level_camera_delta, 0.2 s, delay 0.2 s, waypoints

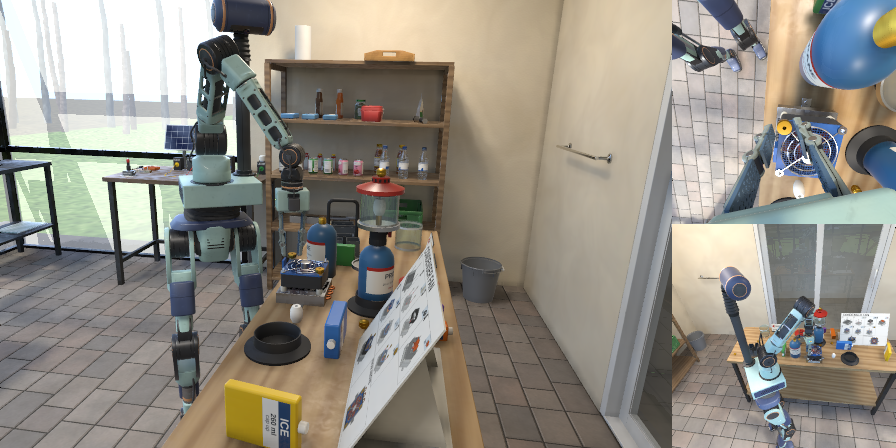R -122 446 1353, 0 100 0, 98 0 22, 35. Base. Camera 573, 1 26 97, 100 -3 0

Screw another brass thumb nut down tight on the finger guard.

R500499501500466500478 B500500500
